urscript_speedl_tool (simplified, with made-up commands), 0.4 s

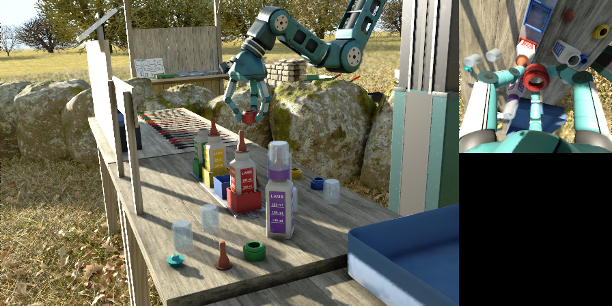R 44 199 1112, 0 100 0, 97 0 23, 41, tips 0 -28 152, 26 15 151, -25 14 152. Base. Camera 1250, -1 26 97, 100 5 0

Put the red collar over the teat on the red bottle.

speedl(in_tool([-0.038, -0.062, 0.001, 0.00, 0.00, -0.08]), a=5)
rq_move(209)
set_thumb([0.000, 0.000, 0.000])
set_index([0.000, 0.000, 0.000])
set_middle([0.000, -0.002, 0.000])
set_base([0.000, 0.000, 0.000])
